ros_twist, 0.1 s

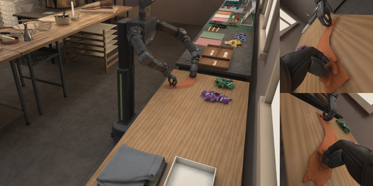R 393 -118 840, 0 0 -100, 80 60 0, 3, tips 11 36 103, 18 47 105, 3 57 105, -12 54 104, -26 55 93. L 513 121 839, 5 -2 -100, -8 100 -3, 11, tips 13 -30 104, 18 -54 105, 2 -52 107, -12 -55 104, -26 -56 94. Base. Camera 907 -1984 1836, -35 80 -49, 91 41 1

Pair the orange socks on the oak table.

right_twist: {linear: {x: 0.000, y: 0.000, z: 0.000}, angular: {x: 0.00, y: 0.00, z: 0.00}}
right_gripper: {position: 0.044}
right_thumb: {thumb_x: -0.009, thumb_y: -0.034, thumb_z: 0.007}
right_index: {index_x: -0.016, index_y: 0.019, index_z: -0.002}
right_middle: {middle_x: -0.005, middle_y: 0.031, middle_z: 0.003}
right_ring: {ring_x: -0.001, ring_y: -0.016, ring_z: -0.009}
right_little: {little_x: 0.000, little_y: 0.000, little_z: 0.000}
left_twist: {linear: {x: -0.008, y: 0.012, z: 0.003}, angular: {x: 0.00, y: 0.00, z: 0.00}}
left_gripper: {position: 0.046}
left_thumb: {thumb_x: 0.003, thumb_y: 0.010, thumb_z: -0.012}
left_index: {index_x: -0.006, index_y: -0.027, index_z: -0.010}
left_middle: {middle_x: 0.011, middle_y: 0.007, middle_z: -0.007}
left_ring: {ring_x: 0.003, ring_y: 0.013, ring_z: -0.010}
left_little: {little_x: 0.000, little_y: 0.000, little_z: 0.000}
cmd_vel: {linear: {x: 0.000, y: 0.000}, angular: {z: 0.00}}
